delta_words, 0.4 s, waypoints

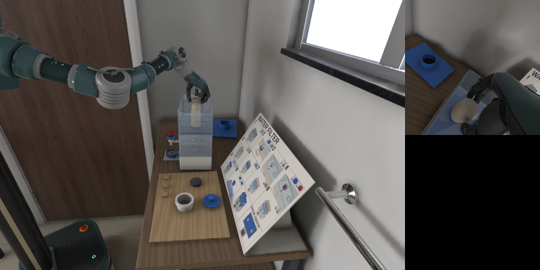R -27 363 983, -12 99 12, 99 11 10, 41, tips 12 18 124, 24 75 126, 6 73 125, -10 40 61, -21 40 55. Base. Camera 628, 0 49 87, 100 0 0

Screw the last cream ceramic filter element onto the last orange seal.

R right 1 down 1 away 1 tipaway 1 ccw 26 close 21t503513498i499494499m500495499r500501502l501500502 B500500500
